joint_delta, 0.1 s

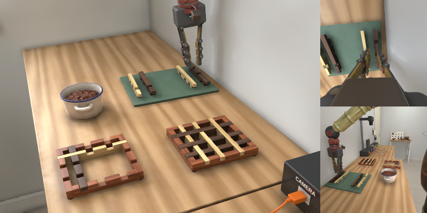R joints 2 61 15 47 -2 52 -71, 847 -39 72, 7 -4 -100, 94 -33 8, 23. Torso joints 362. Base. Camera 146 -952 524, 46 75 -47, 84 -55 -5

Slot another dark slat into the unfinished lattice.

R498526488473508503469500 B500500500
